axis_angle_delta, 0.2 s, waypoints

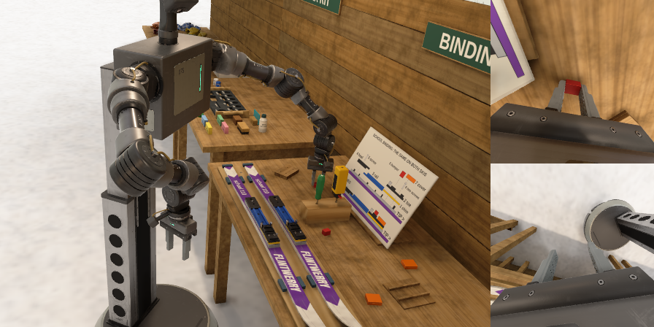R 282 -340 953, 0 0 -100, -95 31 0, 58. L 525 515 845, 0 0 -100, -97 -26 0, 27. Base. Camera 840 -1385 1836, -30 85 -44, 93 37 8

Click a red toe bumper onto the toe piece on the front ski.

right position: 0.0 0.0 0.0
left position: -0.4 -1.5 1.8; rotation: 0.00 0.02 1.00 0.5; gripper: 0.0
base: 0.0 0.0 0.0
